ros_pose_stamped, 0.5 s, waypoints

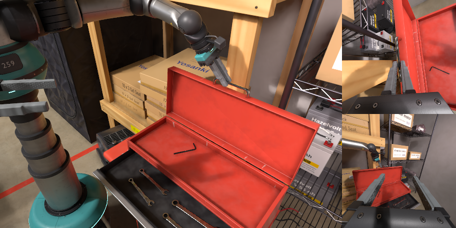R 383 -8 1144, 53 84 -7, 85 -53 2, 80. L 476 510 1002, 42 38 -83, -1 -91 -42, 10. Camera 828 -111 1376, -57 57 -59, 72 70 -1
right_pose: {position: {x: 0.3834, y: -0.0082, z: 1.1439}, orientation: {x: -0.637, y: -0.359, z: -0.600, w: 0.324}}
right_gripper: {position: 0.0800}
left_pose: {position: {x: 0.4758, y: 0.5103, z: 1.0024}, orientation: {x: -0.955, y: 0.050, z: -0.207, w: 0.208}}
left_gripper: {position: 0.0098}

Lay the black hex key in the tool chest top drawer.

right_pose: {position: {x: 0.3833, y: -0.0087, z: 1.1439}, orientation: {x: -0.637, y: -0.359, z: -0.600, w: 0.324}}
left_pose: {position: {x: 0.4774, y: 0.5081, z: 1.0053}, orientation: {x: -0.953, y: 0.048, z: -0.213, w: 0.208}}
left_gripper: {position: 0.0218}
